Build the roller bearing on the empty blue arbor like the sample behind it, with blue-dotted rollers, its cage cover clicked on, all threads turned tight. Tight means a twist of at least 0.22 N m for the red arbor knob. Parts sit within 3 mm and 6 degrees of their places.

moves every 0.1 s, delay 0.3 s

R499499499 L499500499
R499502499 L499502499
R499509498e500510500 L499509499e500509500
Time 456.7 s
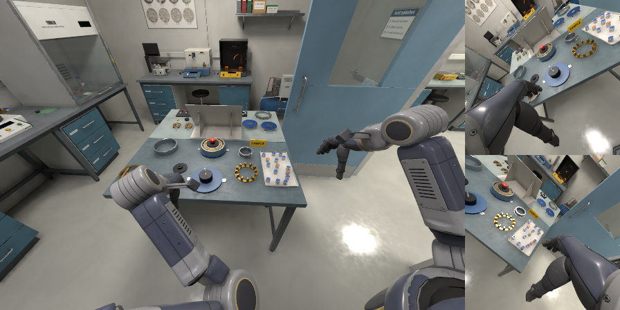C540 R582591345500600500492500600096t515488623i521606624m504606625r487607622l472604602e617590270 L455615327500600500508500400096t515512623i521394624m504394625r487393622l472396602e500610262

R499517498e500518500 L499518498e500518500
R499521499e500522501 L499522498e500523500
R499520500e500521501 L499521499e500522500
R498517499e500519502 L499517499e501518503
R498509498e500511502 L499510499e501511503
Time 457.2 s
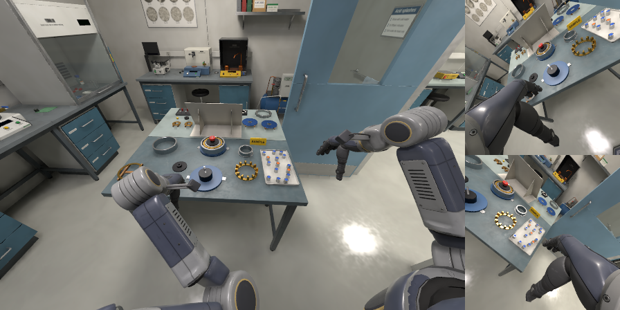C540 R582591345500600499492500600096t515488623i521606624m504606625r487607622l472604602e617591270 L455615327500600500508500400096t515512623i521394624m504394625r487393622l472396602e499610261

hold
hold
hold
hold
hold
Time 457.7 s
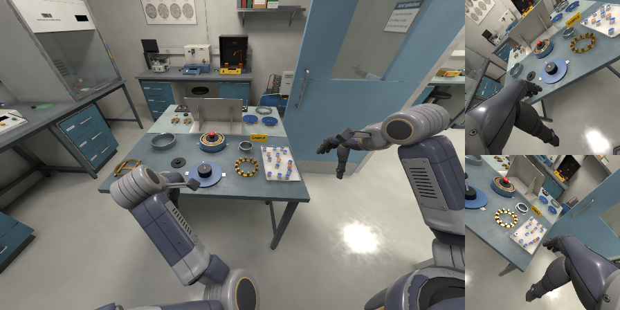C540 R582590345500600500492500600096t515488623i521606624m504606625r487607622l472604602e617590270 L455614327500600500508500400096t515512623i521394624m504394625r487393622l472396602e500610262

L499499499
L498498500501500500500
L496496503502500500500
L494493505504500501500e494503506
L492490508505500502500e491505508
R499499499 L490488510506500502500e489505510
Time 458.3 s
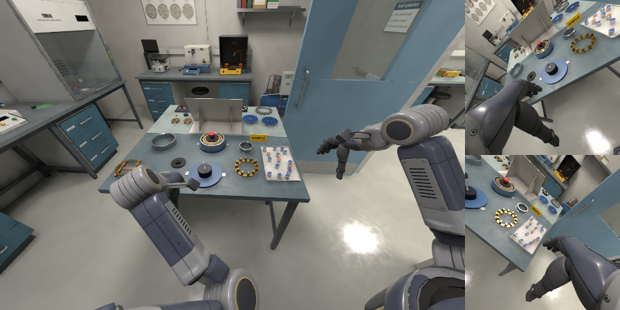C540 R582591345500600500492500600096t515488623i521606624m504606625r487607622l472604602e617590270 L454614328500600501508501400096t515512623i521394624m504394625r487393622l472396602e500610263

L488485511508501502500e488505511
L487483512509501504500e485506512
L485480513509501505500e483507514
L484479514510501505500e480507515
L484478514510502505500e478508515
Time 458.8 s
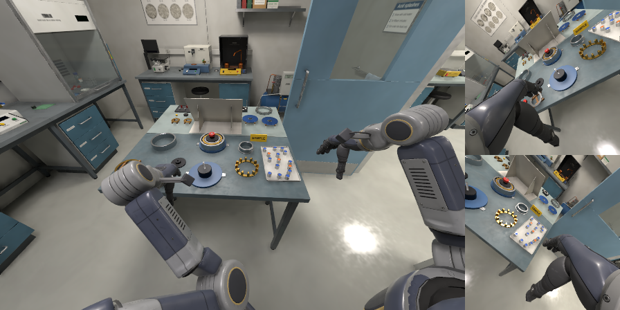C540 R582591345500600500492500600096t515488623i521606624m504606625r487607622l472604602e617590270 L450608333496599512507512401096t515512623i521394624m504394625r487393622l472396602e495612267

L484478513510503506500e475508515
L484477513510503507500e472509513
L485477512510504508500e470510512
L486479510510505509500e468510510
L486482508509505510500e466511507
